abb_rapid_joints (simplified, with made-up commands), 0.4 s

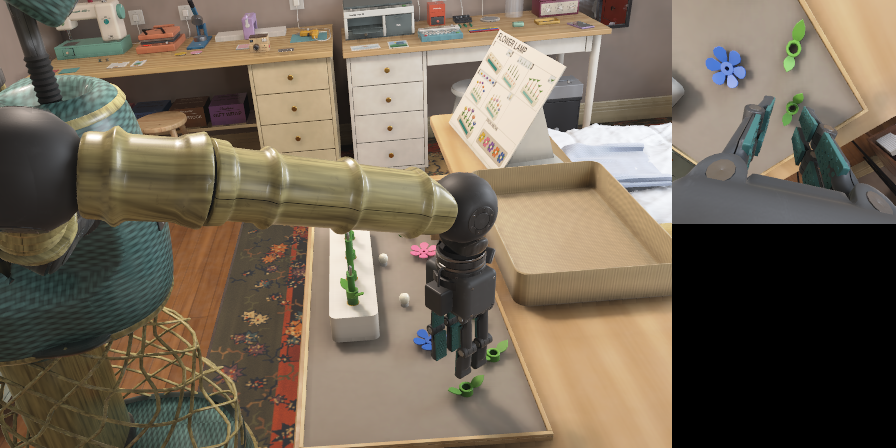R joints 142 49 25 98 120 69 -10, 736 -446 80, -1 0 -100, 56 -83 0, 35. Torso joints 506. Base. Camera 615 -1110 673, -4 87 -49, 100 0 -9
MoveAbsJ [142.1,49.1,25.5,98.2,120.4,68.8,-9.7], v10, fine, tool0;
g_MoveTo 35.3;
Set_torso [506.5];
Set_base [0.0,0.0,0.0];

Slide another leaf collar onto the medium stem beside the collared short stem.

MoveAbsJ [141.1,48.5,23.9,96.9,120.7,66.3,-1.1], v60, fine, tool0;
